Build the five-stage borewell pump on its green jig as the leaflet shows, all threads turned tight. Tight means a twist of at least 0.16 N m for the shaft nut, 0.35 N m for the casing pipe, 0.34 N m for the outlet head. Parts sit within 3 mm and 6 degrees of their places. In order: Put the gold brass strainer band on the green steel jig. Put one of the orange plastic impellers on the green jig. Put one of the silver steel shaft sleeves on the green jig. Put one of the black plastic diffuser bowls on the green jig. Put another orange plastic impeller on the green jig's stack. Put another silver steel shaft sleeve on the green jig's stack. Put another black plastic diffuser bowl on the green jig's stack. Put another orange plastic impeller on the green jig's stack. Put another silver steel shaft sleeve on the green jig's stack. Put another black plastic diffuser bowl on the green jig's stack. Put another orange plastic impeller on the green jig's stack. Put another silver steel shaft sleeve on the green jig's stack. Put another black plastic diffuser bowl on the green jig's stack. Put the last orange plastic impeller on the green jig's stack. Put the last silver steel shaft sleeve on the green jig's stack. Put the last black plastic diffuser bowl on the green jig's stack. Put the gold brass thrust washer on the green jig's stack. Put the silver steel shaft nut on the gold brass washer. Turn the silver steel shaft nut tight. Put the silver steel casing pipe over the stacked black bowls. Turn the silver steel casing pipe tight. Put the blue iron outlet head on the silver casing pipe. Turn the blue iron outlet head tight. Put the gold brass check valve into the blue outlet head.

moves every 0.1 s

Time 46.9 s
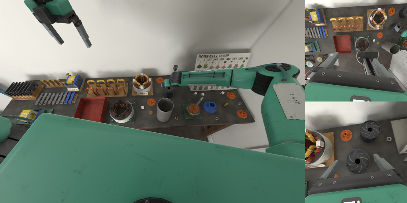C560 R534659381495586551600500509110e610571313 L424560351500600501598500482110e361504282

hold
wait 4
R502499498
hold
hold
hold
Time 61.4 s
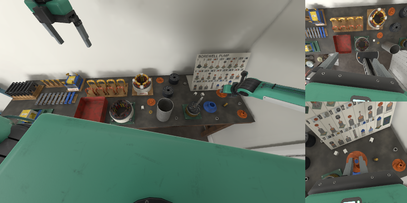C560 R622646355508586551599500485019e658556255 L424559351500600501598500482110e360504283

R455473481500493500500e502491497
R456474481500493500500e499491500
R456474481500492500500e499492502
R456474481500492501500e498492504
R456472482500493501500e498492506
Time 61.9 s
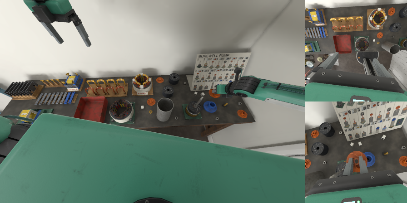C560 R599632346501586552600500498019e659552254 L424559351500600501598500482110e360504283

R456474482500493500500e496492511
R458479482499493500500
R462484484500494500500
R471496487500495501500
R479507491
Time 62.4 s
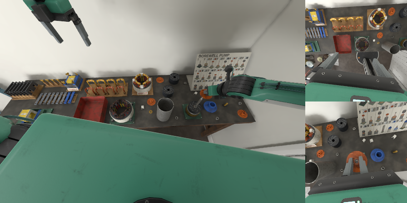C560 R580624338496586551600500509019e657548260 L424559351500600501598500482110e361503283

R490511495
R496509497500499500500
R500504498
R500501499
hold
hold
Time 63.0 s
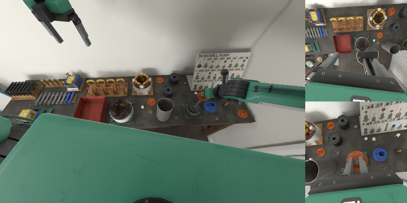C560 R578627338495586551600500510019e656550263 L424559351500600501598500482110e361503283

hold
hold
R501499499
R501500499
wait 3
R500500499
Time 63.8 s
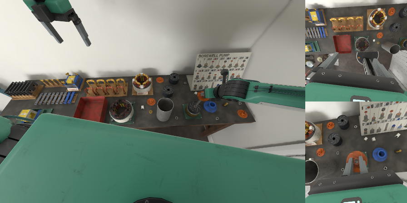C560 R578628338495586551600500510019e656550263 L424559351500600501598500482110e361503283

R501502498
R501504498
R501505498
R500505499
R500505499
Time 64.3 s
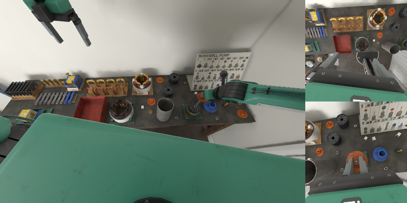C560 R579630337495586551600500510019e656551263 L424559351500600501598500482110e361503283

R500505499
R500505498
R500505499
R500505499
R500505499
